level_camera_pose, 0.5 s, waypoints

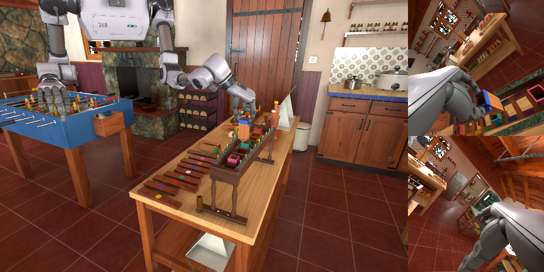R -474 205 701, 24 87 -44, 55 -49 -68, 96, tips 15 -12 123, 26 105 124, 5 106 125, -16 106 122, -40 102 103. L 156 252 795, 12 98 18, -95 6 32, 17, tips 15 -24 125, 22 -68 126, 5 -44 64, -12 -43 58, -28 -39 52. Base. Camera 574, 0 38 92, 100 1 0
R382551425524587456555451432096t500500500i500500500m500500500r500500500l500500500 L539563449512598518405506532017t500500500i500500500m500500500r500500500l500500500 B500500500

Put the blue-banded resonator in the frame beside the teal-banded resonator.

L539577449509599513405504530002t501492499i499508498r500501501
